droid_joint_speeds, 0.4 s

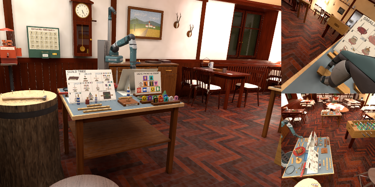R joints 37 59 119 -35 14, 459 -268 795, 10 10 -99, 68 -74 0, 13, tips 15 27 124, 15 65 125, 6 44 72. Torso joints 724. Base. Camera 722 -2749 1311, -10 96 -25, 99 11 5

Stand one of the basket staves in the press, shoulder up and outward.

[0.10, -0.35, 0.19, 0.18, -0.12, 0.90, 0.000, 0.000, 0.000, 0.000, 0.000, 0.000, 0.000, 0.000, 0.000, 0.000, 0.000, 0.000, 0.000]
